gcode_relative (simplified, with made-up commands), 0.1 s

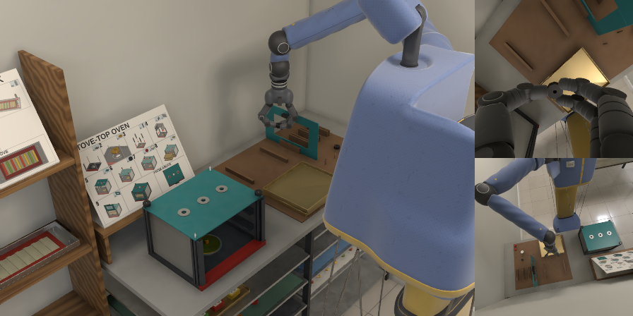R 747 -344 264, 1 -1 -100, -72 -70 0, 13, tips 0 -20 157, 15 16 160, -15 14 159. Base. Camera -582 1253 1440, 59 -60 -54, -72 -69 -2

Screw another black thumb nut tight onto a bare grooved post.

G91 G1 X2.8 Y28.4 Z2.1 A-0.4 B0.1 C8.3 S0.0
